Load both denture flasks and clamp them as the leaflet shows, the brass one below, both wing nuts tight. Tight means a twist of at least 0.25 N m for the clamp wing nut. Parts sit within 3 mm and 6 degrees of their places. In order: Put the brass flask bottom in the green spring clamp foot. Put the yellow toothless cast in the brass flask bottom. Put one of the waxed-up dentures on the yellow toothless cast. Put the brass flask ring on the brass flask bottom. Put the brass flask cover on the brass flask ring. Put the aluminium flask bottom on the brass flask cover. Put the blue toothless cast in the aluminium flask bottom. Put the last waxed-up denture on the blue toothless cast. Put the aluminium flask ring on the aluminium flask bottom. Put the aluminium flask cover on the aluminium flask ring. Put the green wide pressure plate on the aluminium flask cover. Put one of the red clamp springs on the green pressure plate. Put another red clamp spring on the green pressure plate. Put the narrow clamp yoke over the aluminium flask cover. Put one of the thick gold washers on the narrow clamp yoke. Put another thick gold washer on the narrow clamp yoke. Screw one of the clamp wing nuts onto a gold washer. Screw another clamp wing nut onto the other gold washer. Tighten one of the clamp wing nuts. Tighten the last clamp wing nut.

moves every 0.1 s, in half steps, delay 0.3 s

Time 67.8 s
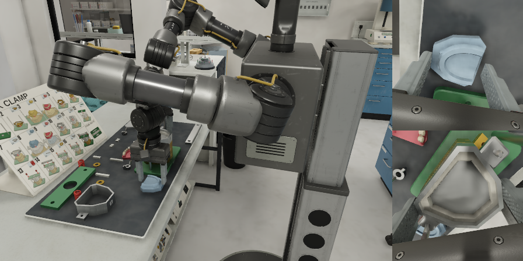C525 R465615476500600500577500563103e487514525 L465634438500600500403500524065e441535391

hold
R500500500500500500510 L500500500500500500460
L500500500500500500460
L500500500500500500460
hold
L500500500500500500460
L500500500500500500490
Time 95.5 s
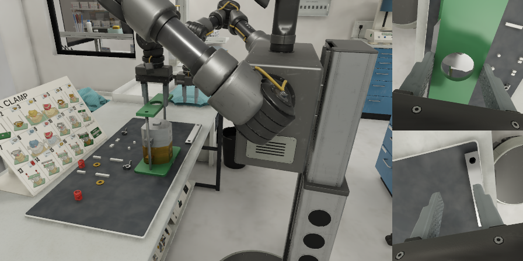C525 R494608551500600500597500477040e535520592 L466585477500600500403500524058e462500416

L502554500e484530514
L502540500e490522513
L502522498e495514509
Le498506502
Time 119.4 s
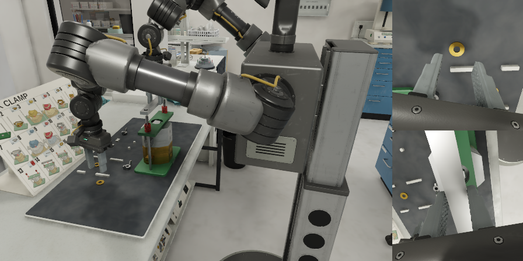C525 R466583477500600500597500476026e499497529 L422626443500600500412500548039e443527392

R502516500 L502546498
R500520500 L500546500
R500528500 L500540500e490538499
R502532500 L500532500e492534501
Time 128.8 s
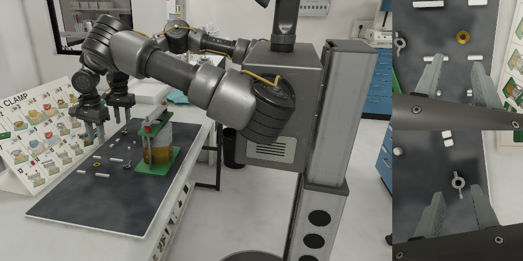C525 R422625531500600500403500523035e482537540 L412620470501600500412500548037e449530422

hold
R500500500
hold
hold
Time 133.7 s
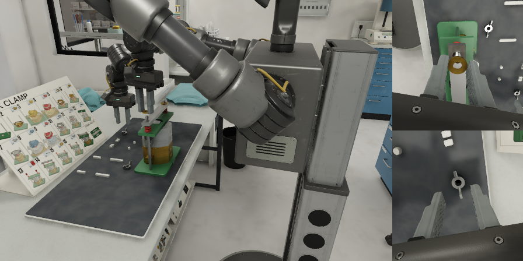C525 R422625531500600500403500523035e482537540 L461583457500600500412500548025e460497396

R500516500 L500506500
R500534502 L500512500
R500544502 L500518500
R500544500 L500520500
R500538500 L500522500
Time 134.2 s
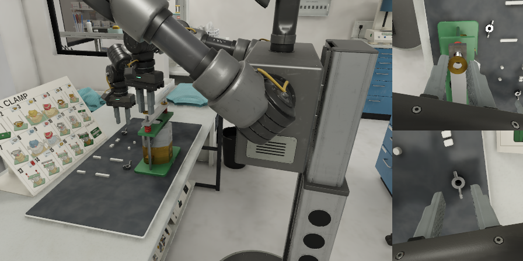C525 R422627531500600500403500523035e482540540 L461584457500600500412500548025e459497396

R500530498 L500520500
R500520500 L500518500
R500512500 L500514500
R500506500
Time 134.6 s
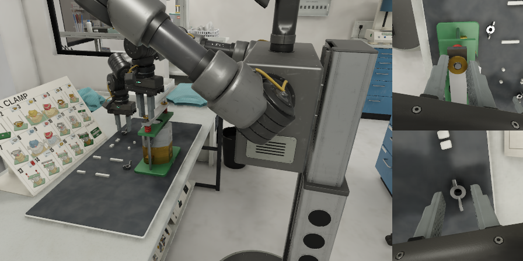C525 R422636531500600500403500523035e481545540 L461588457500600500412500548025e457500397

L502500498
hold
L500500500
hold
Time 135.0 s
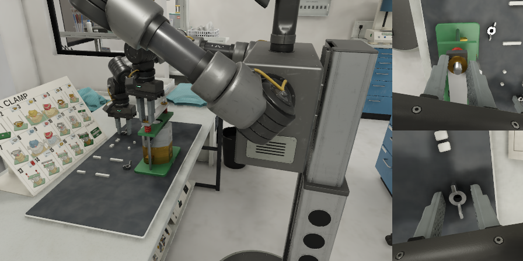C525 R422638531500600500403500523035e481546540 L461590457500600500412500548025e457501398

hold
hold
R502500500500500500465 L500500500500500500535
hold
hold
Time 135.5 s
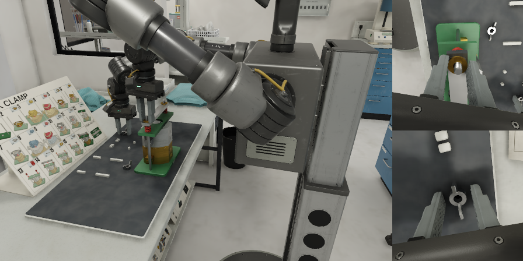C525 R422638531500600500403500523035e481546540 L461590457500600500412500548025e457501398

hold
R500500500
hold
R500494500 L500494500
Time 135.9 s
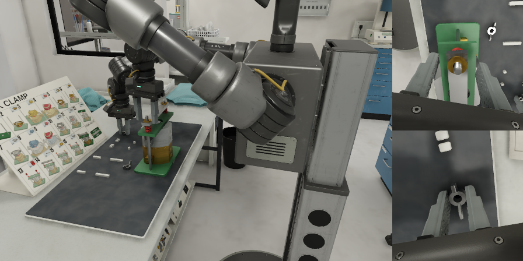C525 R422638531500600500403500523021e481546540 L461590457500600500412500548060e457501398

R500472500 L500472500500502500500
R502442498500498500500 L496448502500510500500
R513408491500492500500 L485440504500534500500e529462493
R526386481500482500500 L475450507500558500500e528466501
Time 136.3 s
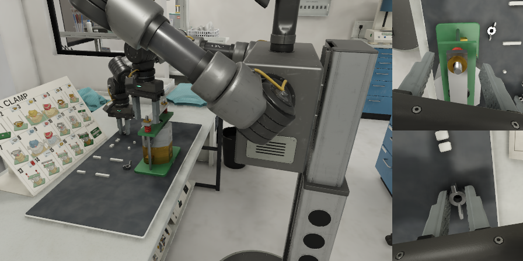C525 R422636531500600500403500523021e481545540 L461588457500600500413500549060e457500397

R546386469500466500500 L467474510500572500500e519478508
R561398457500450500500 L464496512500576500500
R575412448500440498500 L462520512500576500500
R583418441500434498500 L462540512500576502500
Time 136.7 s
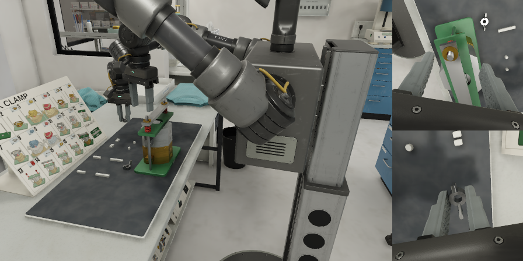C525 R427616528499600500401499511021e486528543 L457579458500600500434500575060e462494397

R588422438500430498500 L463564510502576502500
R590424438500430498500 L465582510502576500500
R590426436498430498500 L465602510500576500500e470550533
R590428436498430498500 L464616512500572500500e469558539
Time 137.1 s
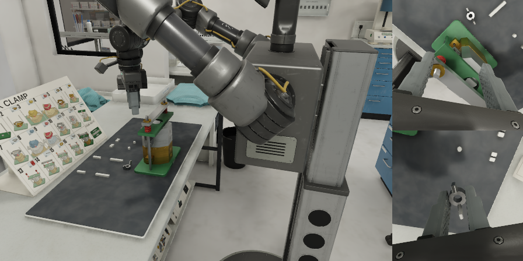C525 R441601518499600501404499474021e492515547 L450584461500600500474501597060e462495400

R590430438500428498500 L469624510502564502500e466568536
R588438438500430498500 L475624509502554502500e466574534
R570468450500444498500 L484604502502534502500e473566527
R549498463500462498500 L492580501500518500500
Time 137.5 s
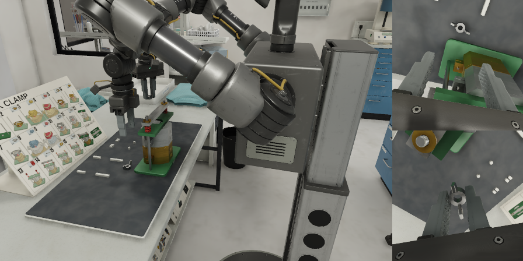C525 R460585505499600500431499427021e504498547 L442608463501600500529500596060e454508408

R524514483498482498500 L498546502
R509512495498492498500 L500524502e488524499
R502506500
hold
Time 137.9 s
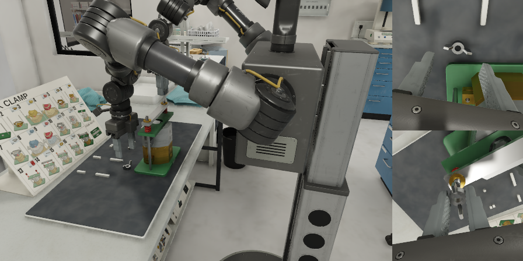C525 R471582497499600500454500411021e508494546 L440625463501600499545500589060e450519413

hold
hold
hold
R500506500 L500514500
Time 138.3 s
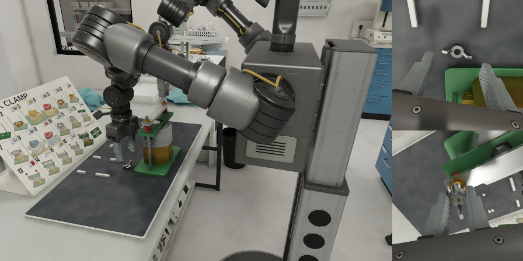C525 R471583497500600500455500410021e507494546 L440626464500600500545500589060e449521412

R500512498 L502528498
R500516498 L502538498
R500518500 L500536498e488534499
R500518500 L500532500e487536494
R500516500 L500526500e489534495
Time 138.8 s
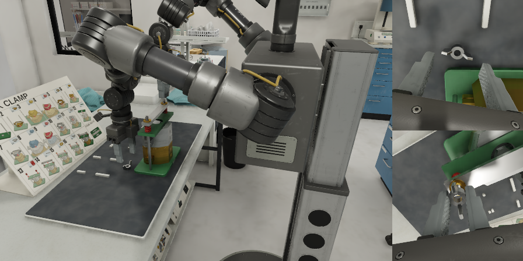C525 R471584497500600500455500410021e506495546 L440629463501600500545500589060e448524413

L500518500
R502500498 L500510498
L500504498
hold
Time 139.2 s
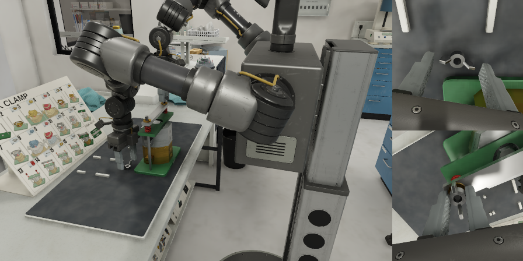C525 R471587497500600500455500411021e505497546 L440635464501600500545500589060e445531413

hold
hold
L502500500500500500460
L502500500500500500460
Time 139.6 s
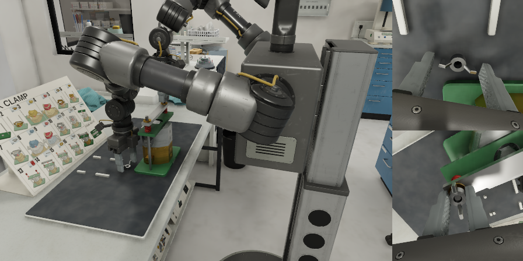C525 R471587497500600500455500411021e505497546 L440636463501600500545500589060e445531413

L502500500500500500460
L500498500502500500460
L500498500502500500490
L500500498500500500490
L500484500500500500490
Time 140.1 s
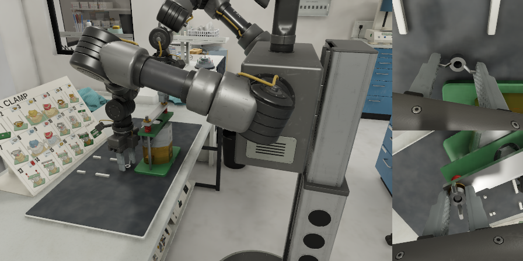C525 R471587497500600500455500411021e505497546 L440636464501600500545500590045e445531413

L500456500500498500500
L498418500500484502500
L498388500500462500500
L496374502500442500500
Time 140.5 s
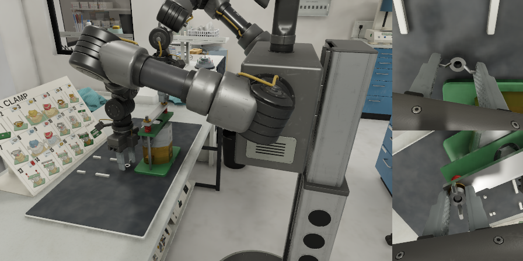C525 R471587497500600500455500411021e505497546 L440633464501600500544500590045e446529411

L496374502498430500500e526428481
L506380499498424500500e528432483
L521384494500420498500e529436477
L542388487500420498500
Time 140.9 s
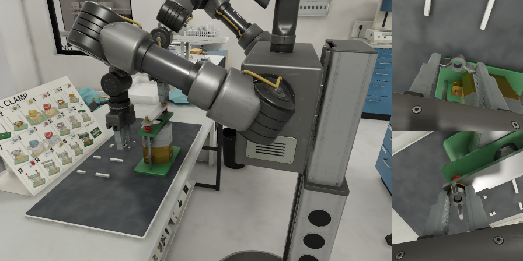C525 R471587497500600500455500411021e505497546 L439613464500600501517499598045e448519408

L561390481500424500500e544426469
L579398477498424500500e548426465
L590412474498424498500e545436463
L579452475500436498500e534456470
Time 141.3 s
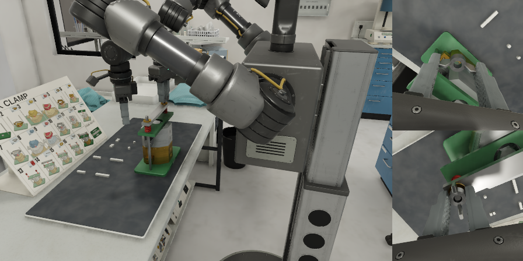C525 R471587497500600500455500411021e505496546 L446587462500600501458499591045e456502401

L548506484500460498500e510486487
L523536493498482498500e492508501
L506532497
L502514500500500500500
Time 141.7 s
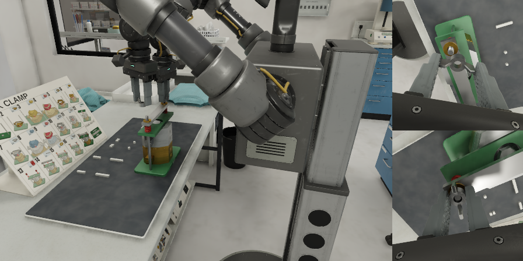C525 R471587497500600500455500411021e505497546 L461577458499600501424499565045e463493395

hold
hold
hold
L502506498
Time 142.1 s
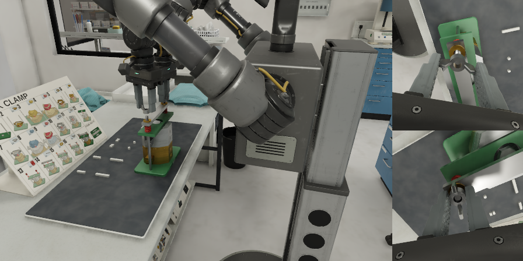C525 R471587497500600500455500411021e505496546 L461581457500600500422500563045e461494396

L502512498
L502516498
L500518500
L500518500
L500514498
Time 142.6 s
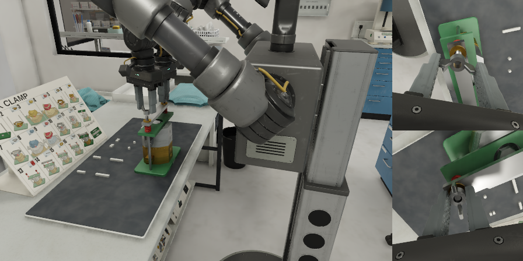C525 R471587497500600500455500411021e505496546 L462582457500600500422500563045e461495396

hold
L502500498
hold
hold
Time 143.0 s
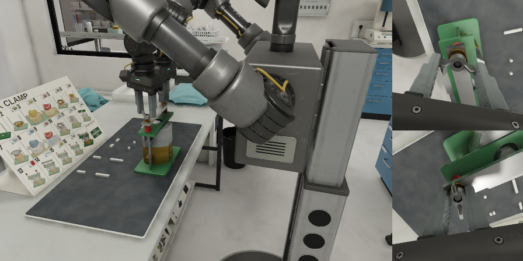C525 R471587497500600500455500411021e505496546 L461586457500600500422500563045e459497397

R500500498500516500500 L502506498500512500500
R500500498500534500500 L502512500500526500500
R500500500500554500500 L502514500500540500500
R500500500500568500500 L502514500500552500500
R500500500500590500500 L502514500500570500500e504498502
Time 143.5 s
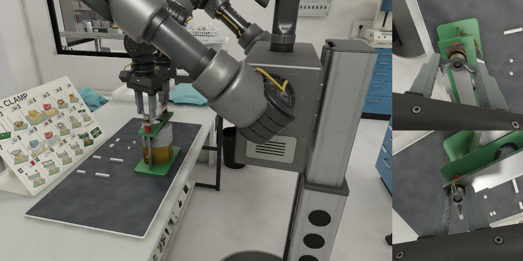C525 R471587497500600500449500414021e505497546 L461586457500600500426500567045e459497397

R500500500498608500500 L502514500500584500500e506496503
R500500500498616500500 L502514500500592500500e504496504
R500498500500620500500 L502514500500594498500e501498506
R502498500500620500500 L502514500498594498500e503498506
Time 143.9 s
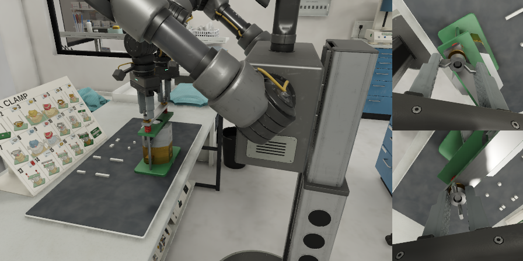C525 R471587497500600500413500450021e503499547 L461586457500600500457500590045e461496397

R502498500500622500500 L502514500500594500500e503498506
R502498500498620500500 L502514500500594500500e503498506
R502498500498620500500e502496500 L502514500500594500500e503498506
R502498500500620500500e507488495 L502514500500596500500e503498506
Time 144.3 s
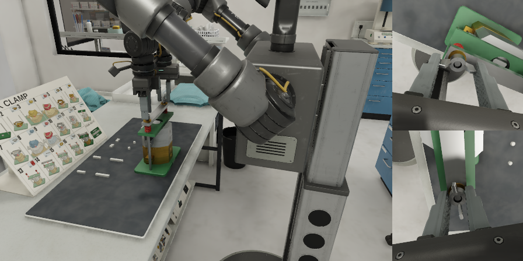C525 R471587497500600500404500529021e502502549 L461586457500600500519500598045e462494397

R502498500500620498500 L502514500500596500500e503498508
R502498500500618498500 L502514500498594500500e503498508
R502498498500620500500e498504502 L502512500498594500500e503498508
R502498498500620500500e506490497 L502512500498594500500e505498509
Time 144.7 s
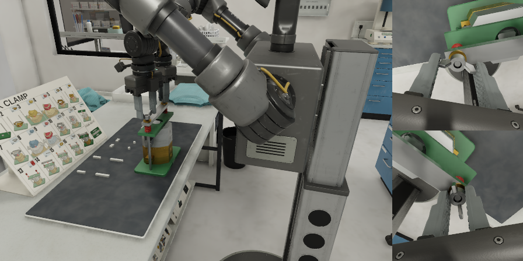C525 R471587497500600500457500590021e502501549 L461586457500600501574500568045e464492398

R502498498498620500500 L502512500500594500500e505496507
R502498498498620500500 L502512500500594498500e505496507
R502498498498620498500 L502512500500592498500
R502498498498620498500e502496498 L502512500500594500500
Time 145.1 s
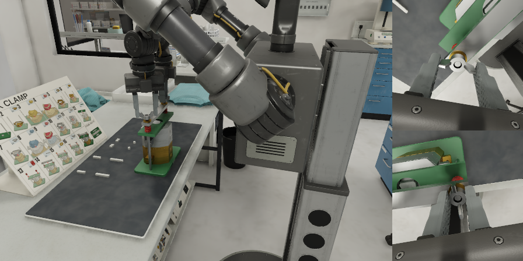C525 R471587497499600500537500593021e502501549 L461586457500600500599500510045e466490398

R502498498498620500500e509486495 L502512500500594500500
R502498498500620500500 L502512500500594500500
R502498498500620500500 L502512500500594500500
R500498498498620500500e496510504 L502512500500594500500
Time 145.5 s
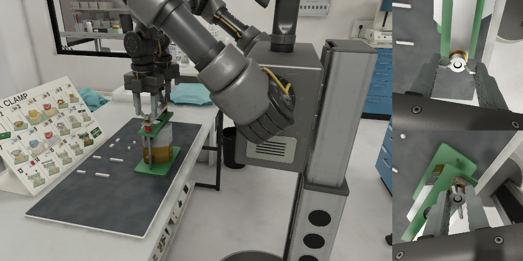C525 R471588497500600500593500536021e502501549 L461586457500600500586500449045e467488399

R500498498498612500500e504492496 L502512500500588500500
R500498498500574500500 L502512500500558500500
R500498498500532500500 L502512500500526500500
hold
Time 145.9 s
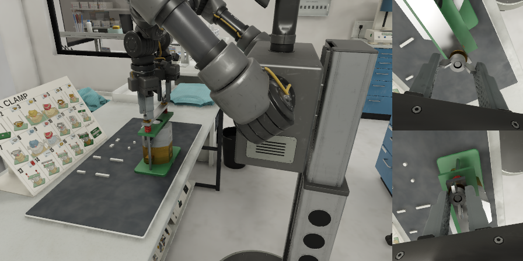C525 R471588497500600500590500456021e502502549 L461586457500600500540500408045e469487399

hold
R500498498500484500535 L502512500500486500511
R500500498498464500500e504492496 L502514500500464498500
R500500498498430500500 L502514500500430498500e491510505
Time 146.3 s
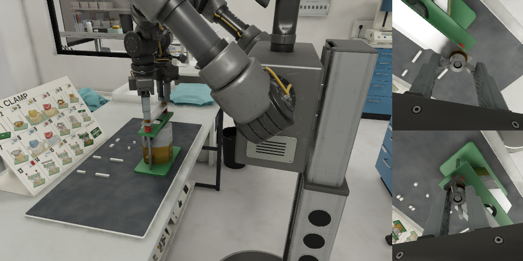C525 R471588497500600500577500437021e502501548 L461586457499600500523500403045e469487400

R500500498500402500500 L502514500500402498500
R500500500500386500500 L500502500500386500500
R500500500500386500500 L500498500500384500500
R500500500500386500500e509484491 L500498500500382500500
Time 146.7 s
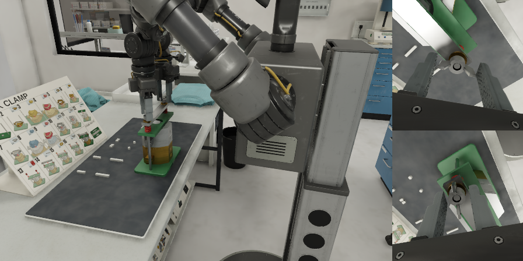C525 R471588497500600500594500465045e503499548 L461588457500600500553500415056e468488400

R500500500500384500500 L500500500500382500500
R500500500500386500500 L500500500500382500500e492508499
R500500500500384500500 L500500500500382500500
R500500500500386502500 L500500500500382500500
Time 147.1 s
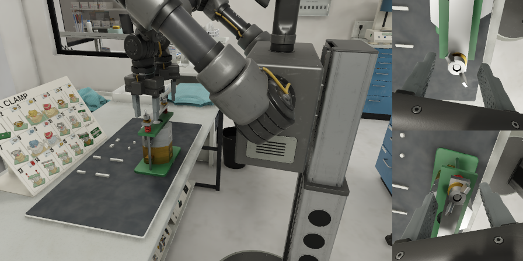C525 R471588497500600500591500542056e505497546 L461588457500600500598500480056e465491399

R500500500500384502500e509486493 L500500500500382500500
R500500500500384500500 L500500500500382500500
R500500500500386500500 L500500500500384500500e494508501
R500500500500386500500 L502502500500382500500
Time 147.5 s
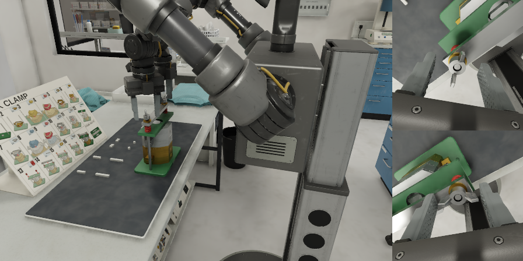C525 R471588497500600500533500594056e506495545 L461588457500600500582500558056e462494398

R502500500500386500500e509486489 L502500500500384500500
R502500500500384500500 L502500500500382500500
R500500500500384500500 L500500500498382500500
R500500500500384500500e509486489 L500500500500382500500e492510501
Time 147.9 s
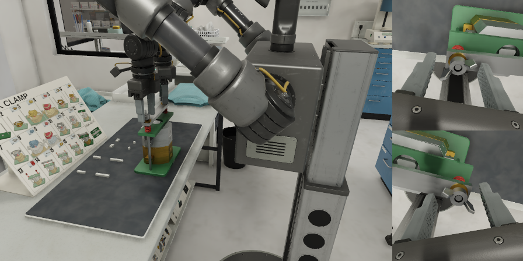C525 R471588497500600500456500590056e507492543 L461588457500600501514499599056e461496398

R500500500500386500500 L500500500500382500500
R500498500500386500500 L500500498500382500500
R500500500500386500500 L500500500500382500500e492512499
R500500500500386500500e510486487 L500500500500384500500
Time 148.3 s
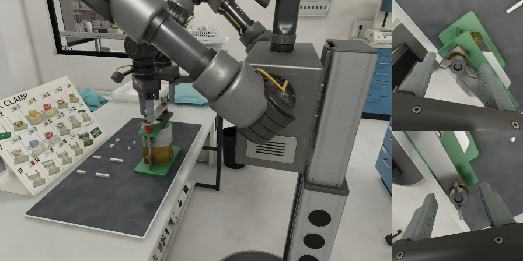C525 R471588497500600500405500531056e509489540 L461588457500600500438500578056e459498397

R500500500500384500500 L500502500500382500500
R500498500500384500500 L500500500500382500500
R500500500500392500500 L500500500500390500500e494510499
R500500500500428500500 L500500500500426498500
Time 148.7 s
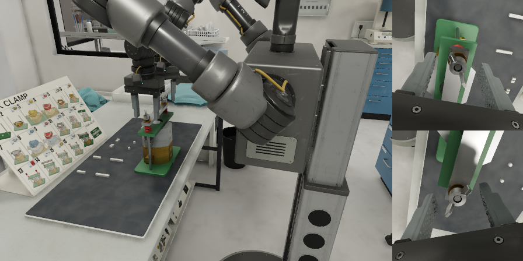C525 R471588497500600500411500454056e511487538 L461588457500600500400500509056e457500397

R500500500500470500500
L502500500500494500500
hold
hold
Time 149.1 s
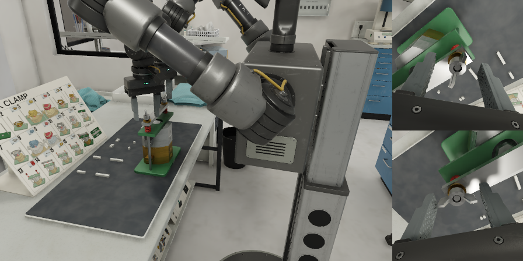C525 R471588497500600500454500411056e512486537 L461588457500600500414500449056e456502397

hold
R502500500500516500460 L500500500500516500460
R502500500500534500460 L498500500500534500460
R502500502500552500460e498502502 L498500500500554500460
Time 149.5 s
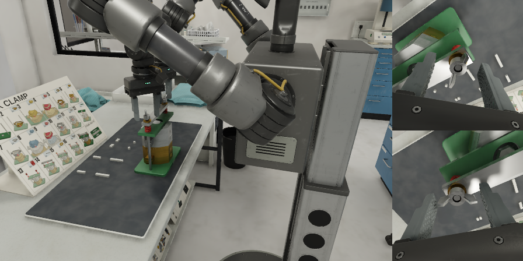C525 R471588497500600500455500411056e512486537 L461588457500600500415500448056e456502397

R500500500500564500460 L500500500500568500460
R500500500500586500490 L502500500500588500464e508488499
R500500500500604500490 L500500500500604500500
R500500500500614500490 L500500500500616500500
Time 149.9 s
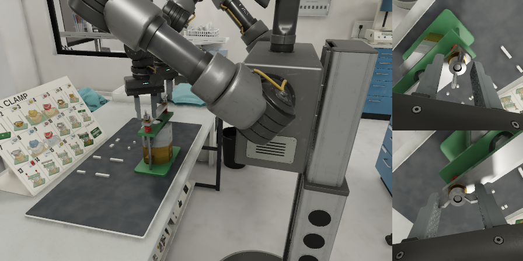C525 R471588497500600500429500430045e511486537 L461588457500600500402500479022e456501397

R500500500500616500500e493510511 L500500500500618500500e510486501
R500500500500618500500 L500500500500620500500
R502500500500616500500 L500500500500618500500
R502500500500616500500e493510511 L500500500500620500500
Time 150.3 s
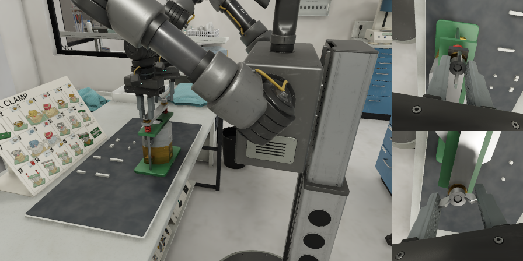C525 R471588497500600500400500497045e510489540 L461588457500600500415500552021e458499397

R502500500500616500500 L500500500500618500500
R502500500500616500500 L500498500500618500500e514484502
R502500500500616500500 L500498500500618500500
R502498500500616500500e495510509 L500498500500618500500
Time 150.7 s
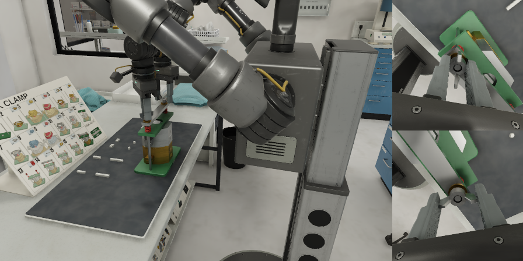C525 R471588497500600500422500562045e508491542 L461588457500600500470500595021e459497398

R502498500500616500500 L500498500500618500500
R502498500500616500500 L500498500502620502500
R502498498500616500500e495510509 L500498500502620502500e514484502
R502498498500616500500 L500498500500618500500
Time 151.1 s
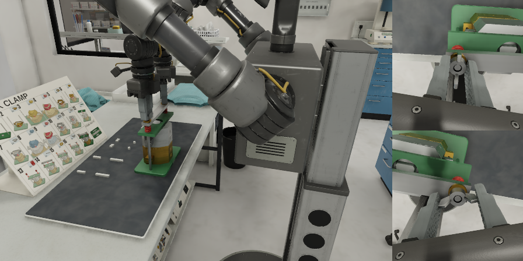C525 R471588497500600500501500600045e506494544 L461588457501600500558500582021e462494398

R502498498500616500500 L500498500500618500500
R502498498500616500500e495510507 L500498500500618500500e514486504
R502498498500618500500 L500498500500620500500
R502498498500616500500 L500498500500618500500
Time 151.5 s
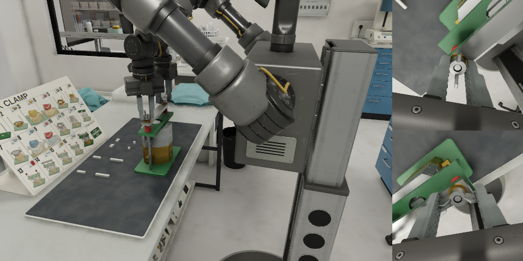C525 R471588497500600500565500576045e505496545 L461588457500600499597500524021e464492399

R502498498500616500500e493510505 L500498500500618500500e514486504
R500498498500616500500 L500498500500620500500
R500498498500616500500 L500498500500620500500
R500498498500616500500e495510505 L500498500500618500500e516486504
